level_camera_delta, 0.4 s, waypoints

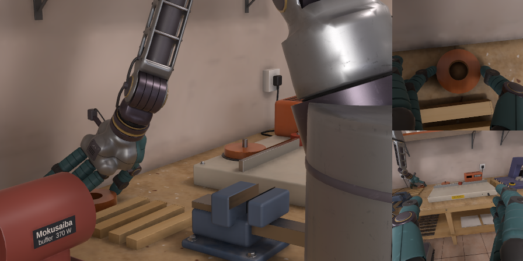R 844 204 1307, -77 7 63, 64 10 76, 202, tips 0 -119 232, 37 116 235, 0 116 235, -37 116 235. L -267 451 1399, -45 79 41, 68 1 73, 123, tips 0 80 232, 37 -150 218, 0 -71 235, -37 -150 218. Camera 1334, 0 21 98, 100 2 0

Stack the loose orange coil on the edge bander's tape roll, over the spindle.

R500500500500500500500 L525443516500500500485t500476499i500518510m500536495r500518510
